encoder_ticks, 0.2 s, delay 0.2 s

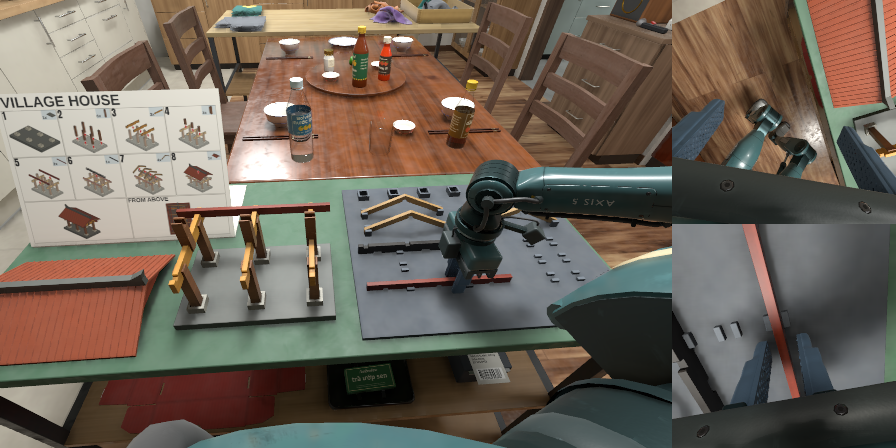R joints 62 86 -82 119 -102 73 -34, 332 -391 22, 0 0 -100, -93 37 0, 26. L joints 129 63 -111 107 -70 99 -103, 410 312 278, 1 1 -100, 58 -82 0, 110. Torso joints 314. Base. Head -26 43. Camera 104 -36 498, 66 -32 -68, -44 -90 0
2749,3029,1111,3404,888,2879,1667,26,3520,2761,781,3261,1253,3169,880,110,314,0,0,2048,1754,2537

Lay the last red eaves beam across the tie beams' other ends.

2748,3028,1111,3403,887,2878,1667,0,3520,2761,781,3261,1253,3169,880,110,314,0,0,2048,1754,2537
